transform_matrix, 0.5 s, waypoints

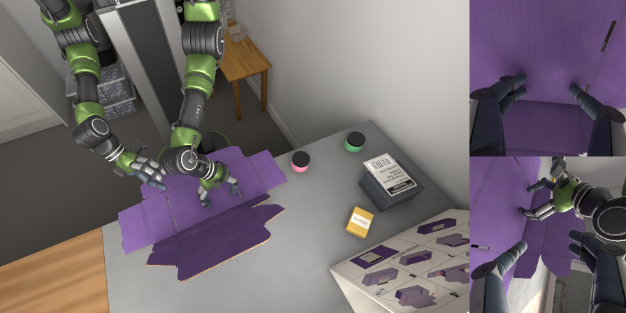R 424 -122 126, 73 63 -28, 15 24 96, 66, tips 0 -42 145, 12 41 147, -12 41 147. L 495 24 20, 13 -3 -99, -2 100 -3, 66, tips 0 42 145, 12 -41 147, -12 -41 147. Base. Camera 847 -5 753, -54 15 -83, 39 92 -8
right matrix: -0.668 0.152 0.729 0.424 0.740 0.244 0.627 -0.122 -0.083 0.958 -0.275 0.126; gripper: 0.066; thumb: 0.000 -0.042 0.145; index: 0.012 0.041 0.147; middle: -0.012 0.041 0.147
left matrix: -0.992 -0.018 0.127 0.495 -0.021 0.999 -0.025 0.024 -0.126 -0.028 -0.992 0.020; gripper: 0.066; thumb: 0.000 0.042 0.145; index: 0.012 -0.041 0.147; middle: -0.012 -0.041 0.147
base: 0.000 0.000 0.000

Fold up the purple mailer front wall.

right matrix: -0.604 0.278 0.747 0.291 0.797 0.206 0.568 -0.093 0.004 0.938 -0.346 0.059
left matrix: -0.992 -0.018 0.127 0.492 -0.021 0.999 -0.026 0.024 -0.127 -0.029 -0.992 0.008; thumb: 0.000 0.042 0.146
